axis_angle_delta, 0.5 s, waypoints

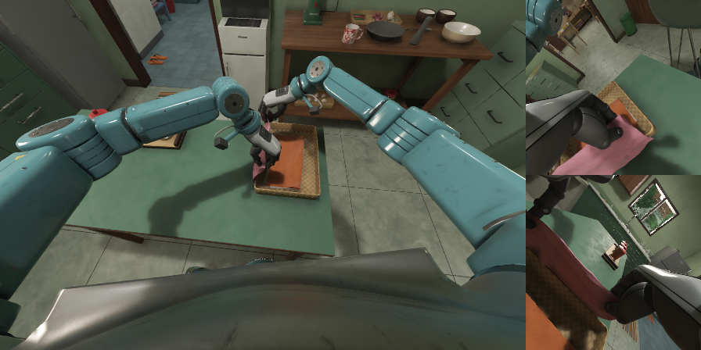R 627 -80 904, 14 16 -98, 18 97 19, 0, tips 17 44 121, 21 58 125, 4 55 124. L 438 -33 904, 4 18 -98, 20 96 19, 0, tips 17 -43 122, 21 -57 125, 4 -56 124. Base. Camera 135 -7 1348, 51 -5 -86, -10 -100 0

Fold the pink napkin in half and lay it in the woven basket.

right position: -0.9 -5.0 -2.6; rotation: 0.99 -0.12 0.04 1.9; thumb: 0.1 1.6 -0.7; index: -0.1 -1.6 -0.7; middle: 0.1 -0.4 -0.2
left position: -0.9 -5.0 -2.4; rotation: 0.98 -0.19 0.02 1.8; thumb: 0.1 -1.7 -0.7; index: -0.1 1.6 -0.7; middle: 0.0 0.6 -0.3
base: 0.0 0.0 0.0
